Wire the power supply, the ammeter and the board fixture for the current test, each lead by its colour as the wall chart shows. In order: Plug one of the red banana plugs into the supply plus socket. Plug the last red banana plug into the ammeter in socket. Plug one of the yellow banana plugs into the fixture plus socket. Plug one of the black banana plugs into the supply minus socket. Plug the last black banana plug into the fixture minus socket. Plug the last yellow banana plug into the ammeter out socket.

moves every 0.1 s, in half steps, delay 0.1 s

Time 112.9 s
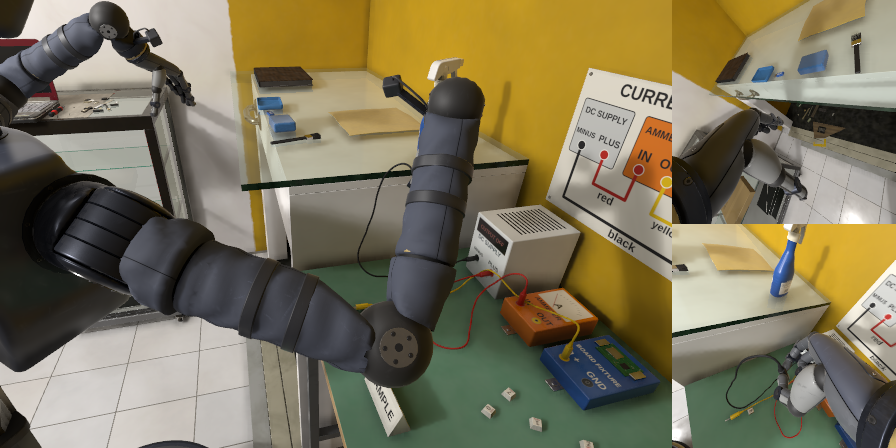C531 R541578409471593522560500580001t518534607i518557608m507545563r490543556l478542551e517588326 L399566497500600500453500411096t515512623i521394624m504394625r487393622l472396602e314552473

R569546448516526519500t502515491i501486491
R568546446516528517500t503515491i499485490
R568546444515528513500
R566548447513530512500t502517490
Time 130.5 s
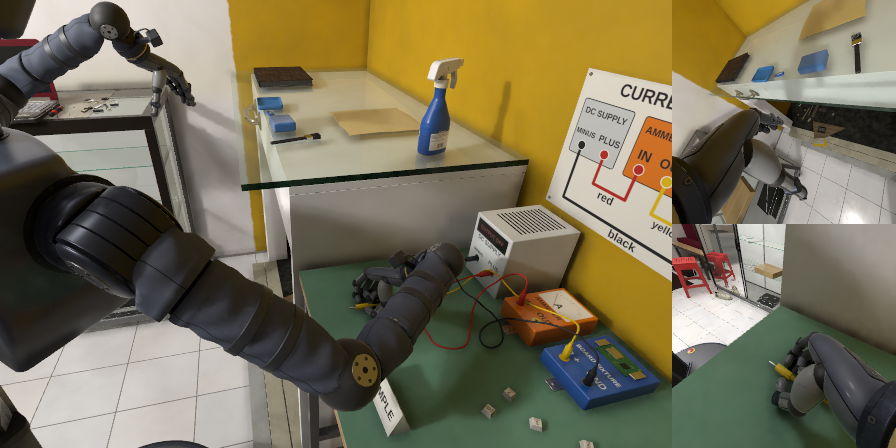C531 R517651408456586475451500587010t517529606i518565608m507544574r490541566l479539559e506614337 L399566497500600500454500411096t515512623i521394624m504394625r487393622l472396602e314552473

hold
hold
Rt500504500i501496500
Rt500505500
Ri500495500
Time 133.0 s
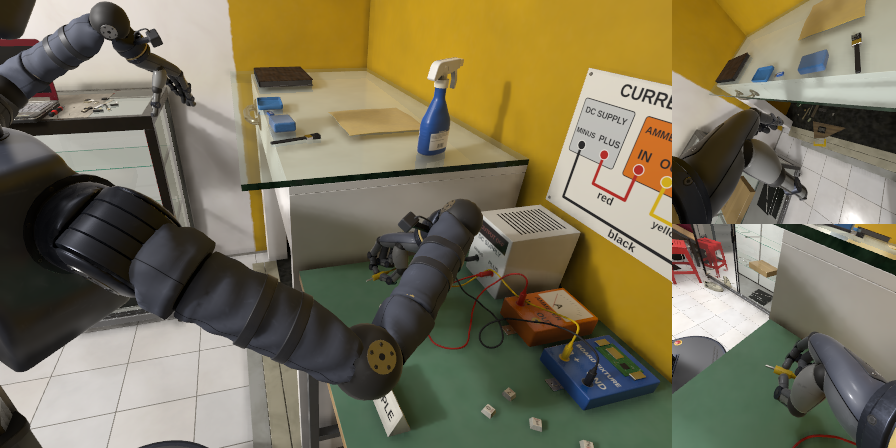C531 R526627408469593482451500587001t517535605i519556607m507545563r490543556l478541551e512604335 L399566497500600500454500411096t515512623i521394624m504394625r487393622l472396602e314552473

R537414502513502477500
R539412502513500475500
R539414500515500474500
R537416500517500474500
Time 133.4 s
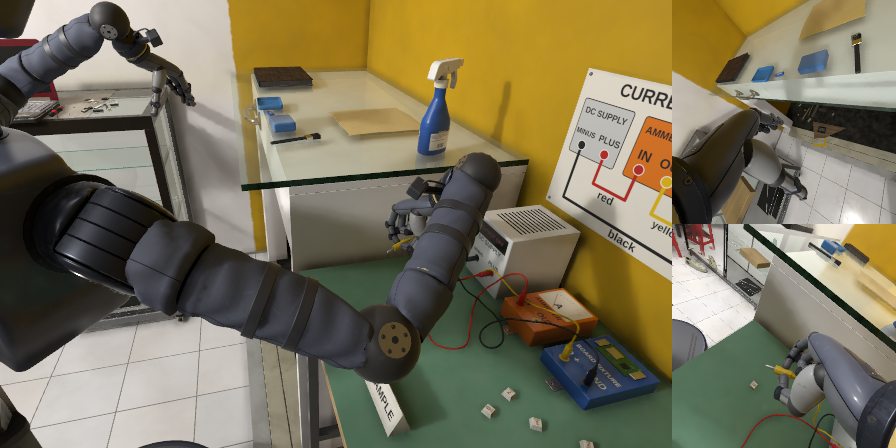C531 R535608409487599493451500587001t517535605i519556607m507545562r490543556l478542551e516595334 L399566497500600500454500411096t515512623i521394624m504394625r487393622l472396602e314552473

R537414500514500472500
R537414500514500472500
R539418500516500472500
R546424496516502472500
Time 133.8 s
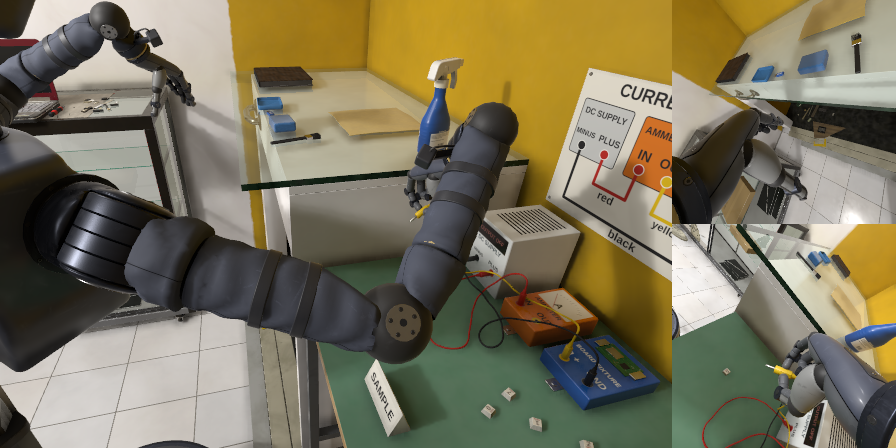C531 R543591409505600503451500587001t517535605i519556607m507545562r490543556l478542551e519587335 L399566497500600500454500411096t515512623i521394624m504394625r487393622l472396602e314552473

R557434490516502470500
R568454483516500470500
R579482477516500470500
R582510472516500470500
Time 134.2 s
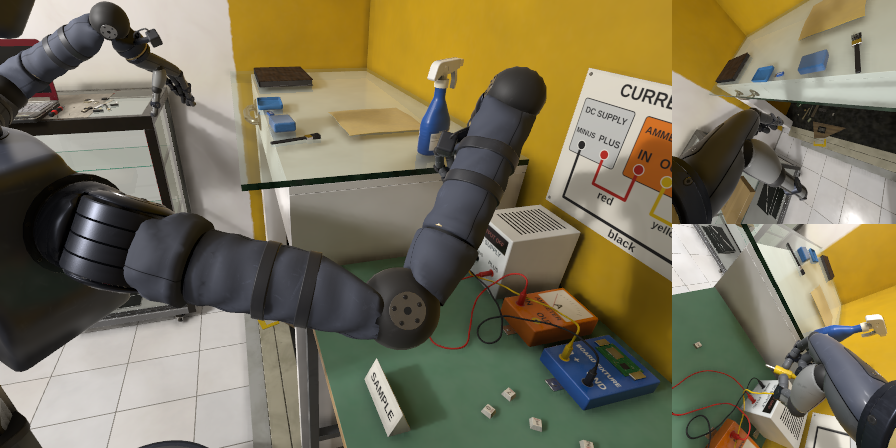C531 R559576407530594517452500588001t517535605i519556607m507545562r490543556l478542551e521581335 L399566497500600500454500411096t515512623i521394624m504394625r487393622l472396602e314552473

R580532470516500472500t502508497i502492495
R575546469516500472500t502506498i502493496
R571552470516502470500i501493496
R567556471516502470500t502508497i501492495
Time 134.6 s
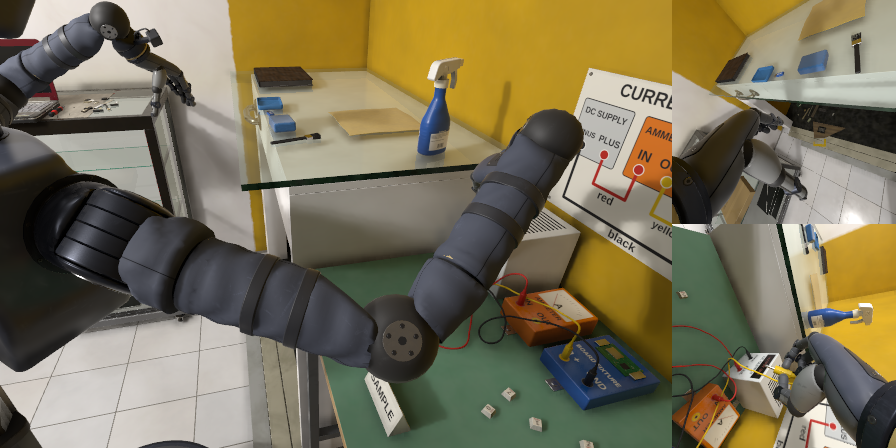C531 R577584400550582528452499588001t518535606i520556608m507545562r490543556l478542551e519583326 L399566497500600500454500411096t515512623i521394624m504394625r487393622l472396602e314552473

R563562472514500472500t502510496i502490494
R560570473514500472500t502511495i503489493
R554576476513502473500t502513493i502487491
R549580479513502475500
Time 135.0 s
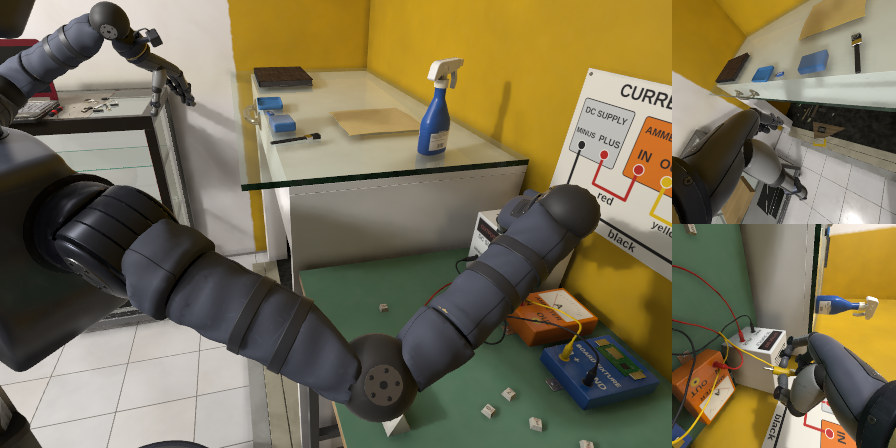C531 R592598395566566536452499588000t517535606i526555607m507545562r490543556l478542551e514595322 L399566497500600500454500411096t515512623i521394624m504394625r487393622l472396602e314552473

R543582480511500477500t504513493
R535584484509500477500t504514493i503487492
R526580488510500481500t503515492i503486491
R517570492507502486500t502514493i503487492
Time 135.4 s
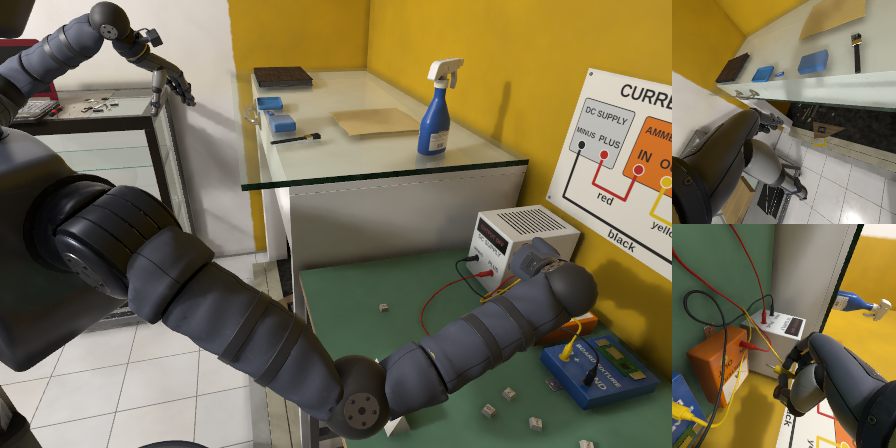C531 R601616391576550541452500588000t518535605i519556607m507545562r490543556l478542551e508607324 L399566497500600500454500411096t515512623i521394624m504394625r487393622l472396602e314552473

R508554498502502491500t502509496i502491495
R502540500501500496500t502507497i502493496
R500530500t501506498i501494496
R498524500r500501500
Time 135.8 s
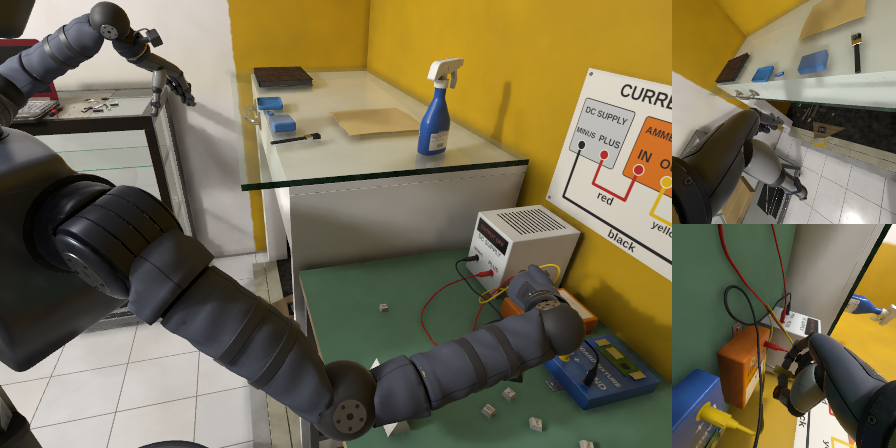C531 R603627390579545542453500588001t519535606i520556608m507545562r490543556l478542551e505613327 L399566497500600500454500411096t515512623i521394624m504394625r487393622l472396602e314552473

hold
R500502500
R500500500
hold
R500500500499500496500
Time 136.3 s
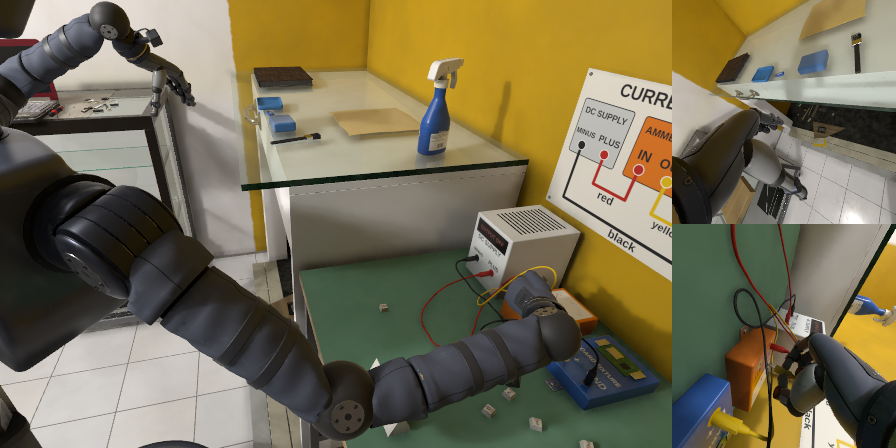C531 R603629390579545542453500588001t519535606i519556607m507545562r490543556l478542551e504614328 L399566497500600500454500411096t515512623i521394624m504394625r487393622l472396602e314552473

R502504500497500484500
R502506502493500479500
R500506502
R500506500
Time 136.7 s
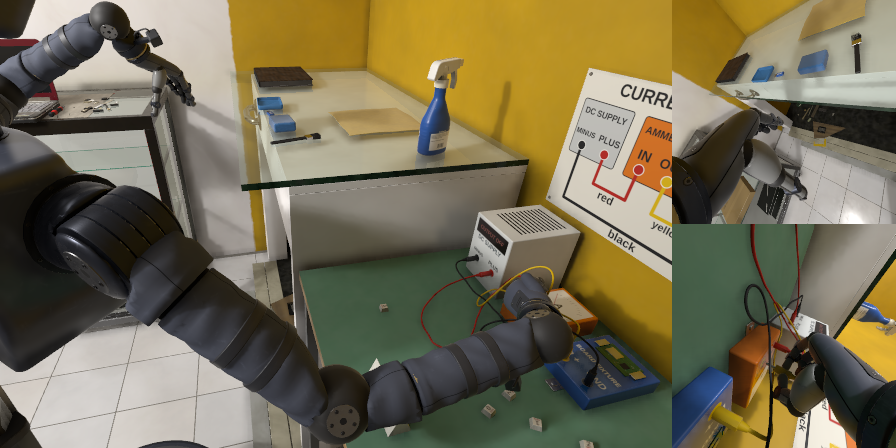C531 R604630390583538541453508588001t519535606i519556607m507545562r490543556l478542551e503616328 L399566497500600500454500411096t515512623i521394624m504394625r487393622l472396602e314552473

R500510500
R500510500
hold
hold
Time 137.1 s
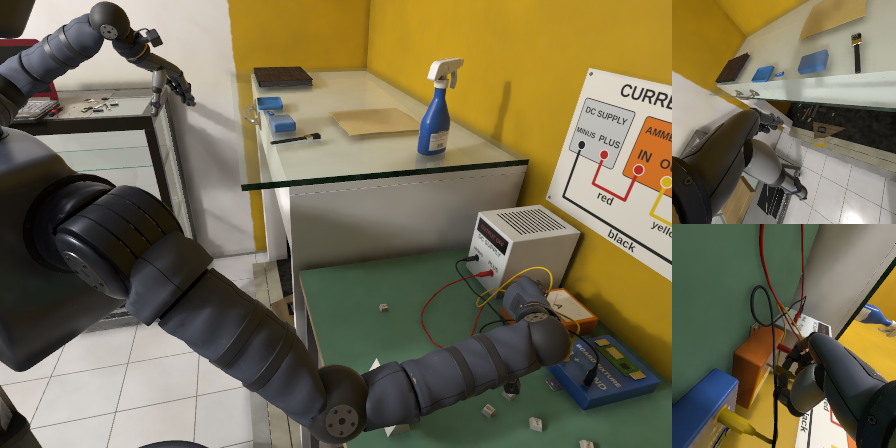C531 R604632390583538541453508588001t519535606i519557607m507545562r490543556l478542551e502617328 L399566497500600500454500411096t515512623i521394624m504394625r487393622l472396602e314552473

hold
R500506498
R500510498
R500512500t500509496i502491496
